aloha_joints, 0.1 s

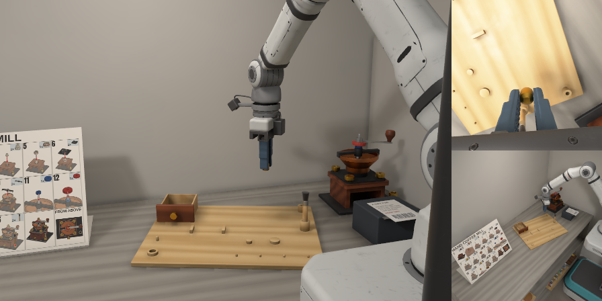R joints -10 37 97 0 46 -43, 617 99 169, 1 0 -100, 79 -61 0, 16. Torso joints 512. Base. Camera -391 449 488, 94 -23 -26, -25 -97 -3
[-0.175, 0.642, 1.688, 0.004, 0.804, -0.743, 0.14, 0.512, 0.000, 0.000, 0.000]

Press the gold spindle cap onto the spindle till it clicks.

[-0.086, 0.626, 1.656, -0.001, 0.853, -0.827, 0.09, 0.512, 0.000, 0.000, 0.000]
